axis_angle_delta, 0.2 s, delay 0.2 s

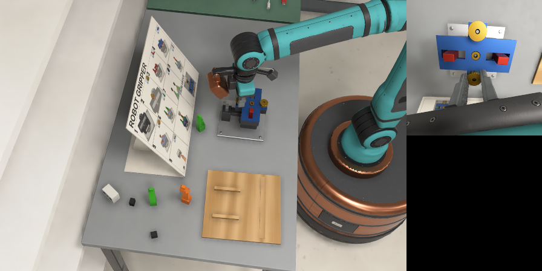R 613 -87 940, 0 0 -100, 17 99 0, 23. Camera 1012 660 2082, -18 -49 -85, -95 32 2

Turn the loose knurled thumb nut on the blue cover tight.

position: 0.0 0.0 0.1; rotation: 0.00 0.00 -1.00 56.5; gripper: 0.0
